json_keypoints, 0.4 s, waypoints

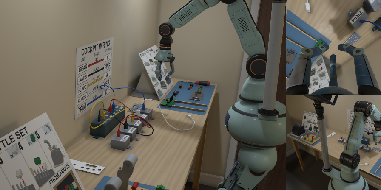R 463 3 190, 0 1 -100, 99 17 0, 28, tips 0 -22 147, 19 11 147, -19 11 147. Base. Camera 82 1816 636, 24 -93 -29, -96 -28 7
{"arm": {"points": [462.5, 2.1, 310.2, 439.0, -1.0, 190.1, 486.4, 6.9, 190.2], "thumb": [0.0, -22.0, 147.0], "index": [18.7, 11.1, 146.8], "middle": [-19.5, 10.7, 146.7]}, "base": [0.0, 0.0, 0.000]}

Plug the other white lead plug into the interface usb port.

{"arm": {"points": [462.5, 1.8, 309.9, 450.0, -17.7, 189.7, 475.6, 23.6, 190.2], "thumb": [0.0, -22.6, 146.9], "index": [19.2, 11.5, 146.8], "middle": [-20.0, 11.1, 146.6]}, "base": [0.0, 0.2, 0.000]}
